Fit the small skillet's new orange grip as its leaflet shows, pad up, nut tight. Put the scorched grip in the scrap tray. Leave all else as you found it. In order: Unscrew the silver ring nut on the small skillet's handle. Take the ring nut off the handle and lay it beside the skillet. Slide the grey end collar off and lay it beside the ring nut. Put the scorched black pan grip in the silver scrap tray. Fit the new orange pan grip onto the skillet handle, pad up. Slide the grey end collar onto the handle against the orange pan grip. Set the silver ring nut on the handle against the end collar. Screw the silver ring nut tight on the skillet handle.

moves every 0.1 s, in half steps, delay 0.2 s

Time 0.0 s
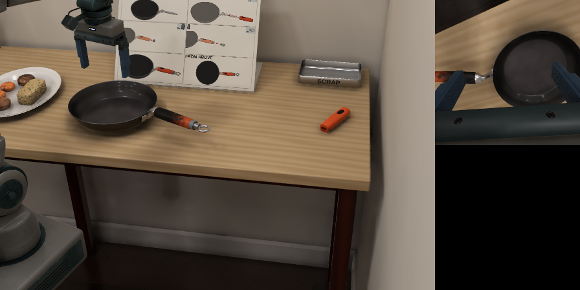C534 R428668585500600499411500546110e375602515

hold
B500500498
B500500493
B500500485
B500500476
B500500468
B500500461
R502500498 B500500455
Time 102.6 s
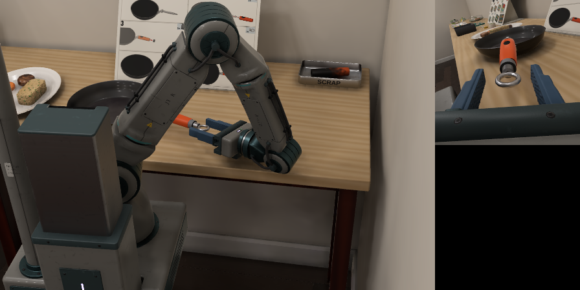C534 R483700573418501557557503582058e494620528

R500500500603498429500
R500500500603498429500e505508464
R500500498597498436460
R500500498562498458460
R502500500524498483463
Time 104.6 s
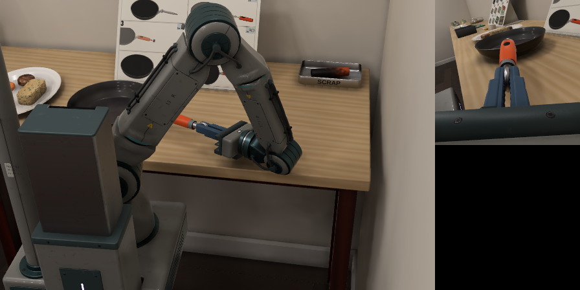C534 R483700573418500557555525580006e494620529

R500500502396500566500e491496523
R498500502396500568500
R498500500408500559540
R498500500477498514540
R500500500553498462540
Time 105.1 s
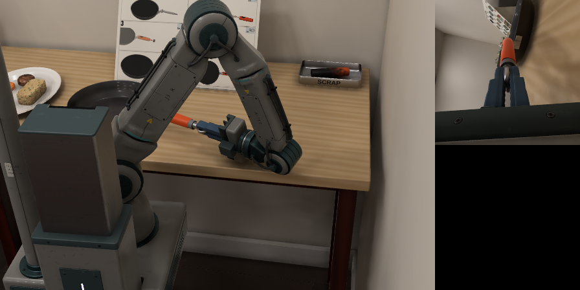C534 R483700573418501557512598516006e493620536

R500502500595498436500
R500500500603498429500
R500500500603498429500e503500466
R500500500603498429500
R500500500604498430500
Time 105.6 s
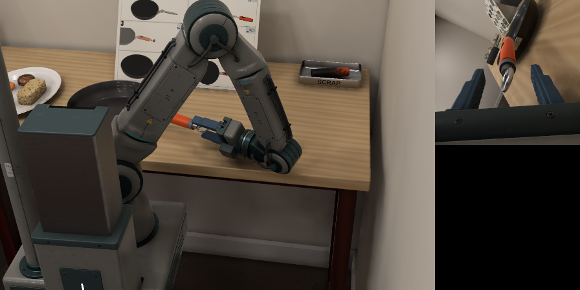C534 R483700573417501556535580549058e493620534

R500500500604498430500
R500500498602498431500
R500500498602498431500e507504467
R500500500603498429500
R500500500603498429500
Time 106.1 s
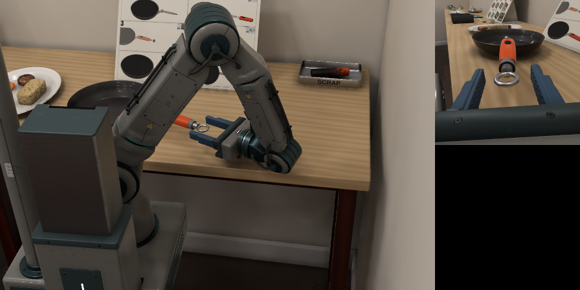C534 R483700573418502557555480581058e494620526

R500500502603498429500
R500500500597498434460
R500500498562498458460e505506475
R500500500524498484460
R500500500502500498482
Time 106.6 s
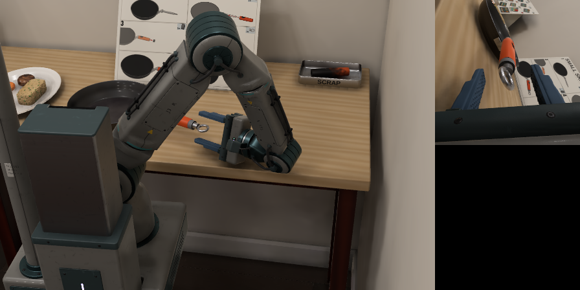C534 R483700573418502557514403522046e495621518

R500500500500500500500
R500500500
R500500500491500504500
R500500500457502528500
R500500500420502551500
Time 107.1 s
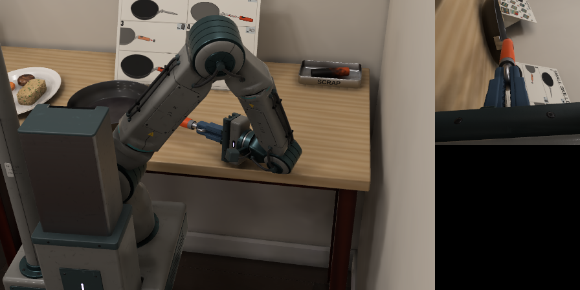C534 R483700573417501556507401511006e496622516

R500500502401502565500
R500500502396502566500
R500500502394502566500
R500500500394502566500
R500502500394502566500e491494525
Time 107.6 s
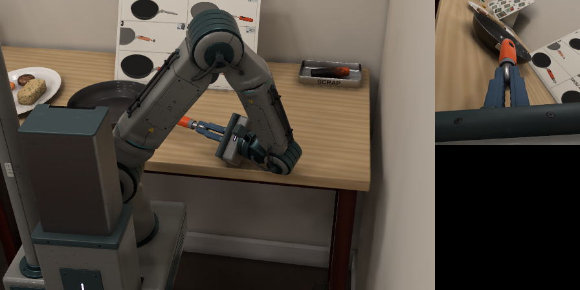C534 R483700573417500556545440566006e496621523

R498500500396500568500
R498500500396500568500
R500500500396500568500
R500500500396500568500
R500500502396500568500
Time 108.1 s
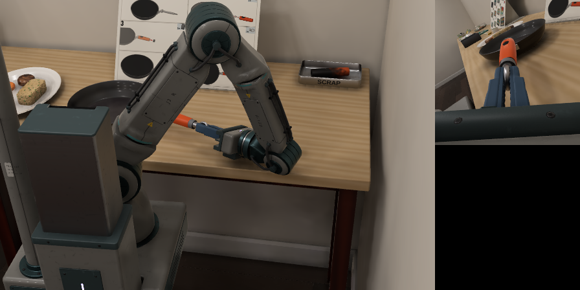C534 R483700573418500557551546573006e494620531

R498500500396500568500e489498522
R498500500401500563500
R498500500437500540500
R500500502474500515500
R498500502493500503500
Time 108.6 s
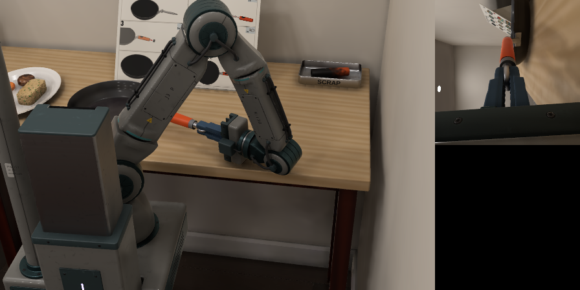C534 R483700573418501557500600499006e493620538

hold
R498500500496500501540
R500500500496500501540
R500500500498500500540
R500500500498500500515
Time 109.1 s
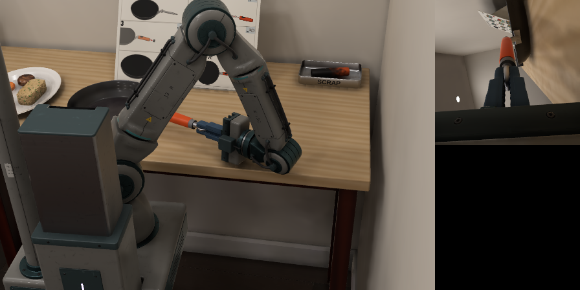C534 R483700573418501557493599489011e492620538

hold
R500500500500500500500
R500500500505500497500
R502498498519500488500
R507498497540500474500
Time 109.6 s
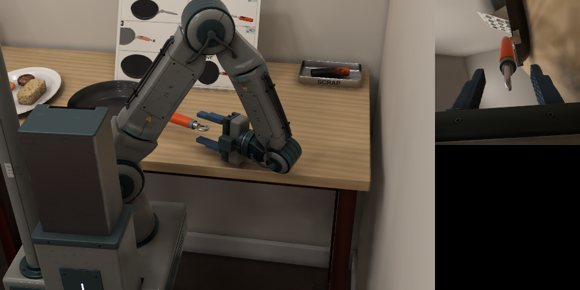C534 R482700573418501557493599488057e492620539

R509496494564500458500
R512492492580500447500
R510482492586500438500
R508474493589498435500e481482465
R505466495588496430500e468474465
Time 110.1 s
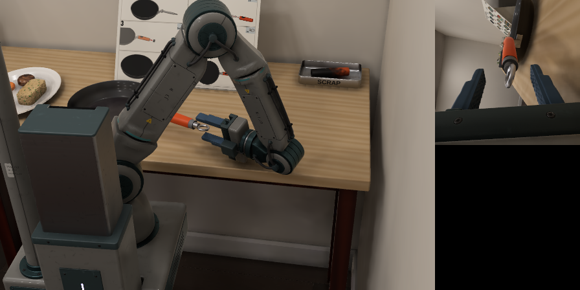C534 R484699572418501557521593529057e493620535

R507456495581494427500
R505432495555488422500
R503410495527486418500
R501414496508490430500
R500438498502494451500
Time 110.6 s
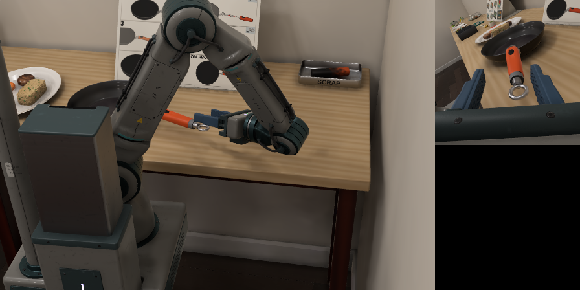C534 R486688571418514556558525578057e479611528

R504468501501496478500
R502488500499498494500
hold
hold
hold
